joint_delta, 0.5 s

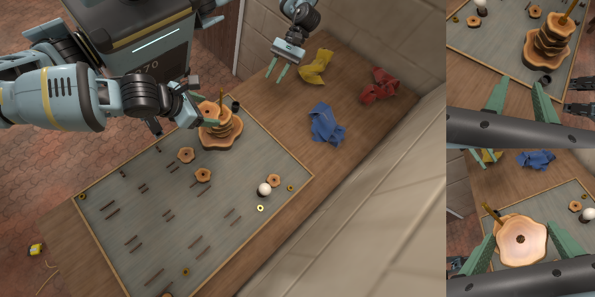R joints 150 38 -118 115 -43 36 -24, 433 -29 300, 14 69 -71, 98 -19 1, 80. L joints 140 82 -119 117 -52 58 -50, 416 291 203, 19 -68 -70, -96 -27 0, 36. Torso joints 474. Base. Camera 706 -228 794, -29 29 -91, 64 76 4

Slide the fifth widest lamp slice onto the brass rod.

R531381537494509451600490 L500499499501500499500500 B500500500
